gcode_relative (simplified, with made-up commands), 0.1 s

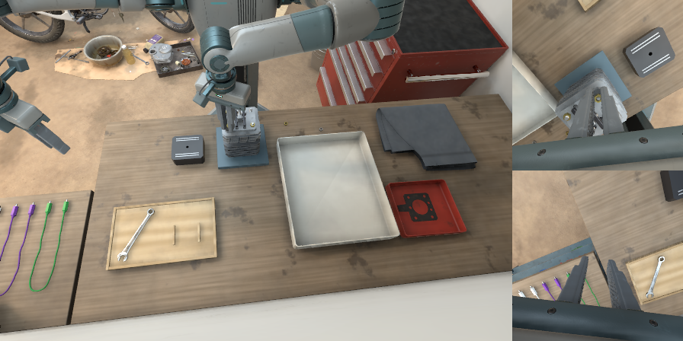R 559 -510 226, 0 0 -100, 52 85 0, 33. L 515 -60 189, 0 0 -100, -45 -89 0, 12. Base. Camera 973 -44 813, -43 7 -90, 12 99 2

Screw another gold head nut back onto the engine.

T2 G91 G1 X0.0 Y0.0 Z-0.8 A0.0 B0.0 C0.0 S0.1
